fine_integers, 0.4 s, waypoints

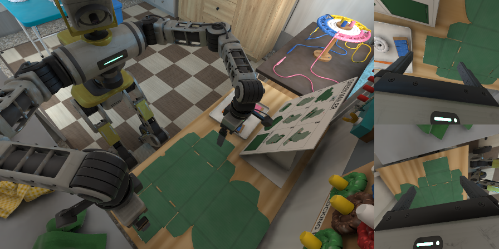R 530 -253 202, 0 0 -100, -100 0 0, 110. L 561 147 126, 0 0 -100, 0 -100 0, 110. Base. Camera 676 -243 687, -36 44 -82, 72 69 6
53021,-25259,20237,-22202,22187,-25,11000,56091,14699,12592,-31395,18,-8,11000,0,0,0

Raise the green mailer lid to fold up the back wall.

53990,-25383,18376,-22214,22166,-13,7551,56596,14872,11800,-31395,17,-8,7639,-64,0,0
